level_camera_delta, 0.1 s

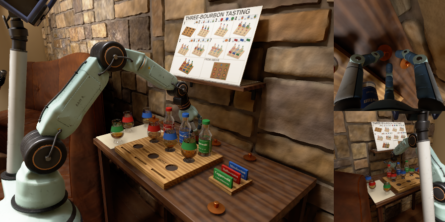R 139 428 1076, 38 89 26, 86 -23 -46, 31, tips 0 -24 147, 21 12 147, -21 12 147. Base. Camera 486, 0 29 96, 100 1 0

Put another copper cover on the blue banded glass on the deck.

R503507500500500500500t500500500i500501500m501500500
